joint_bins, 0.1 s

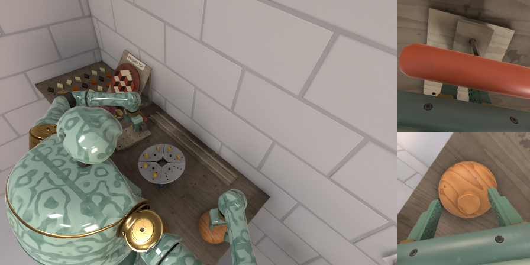R joints 119 96 -110 138 121 -109 31, 320 -384 110, 0 0 -100, -72 69 0, 70. L joints 77 54 -74 106 111 -110 -108, 488 276 45, 0 0 -100, -24 -97 0, 15. Torso joints 257. Base. Camera -29 -420 992, 58 33 -75, 59 -80 10

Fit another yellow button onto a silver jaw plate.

128 128 128 128 128 128 128 163 138 127 127 131 140 119 137 0 128 128 128 128
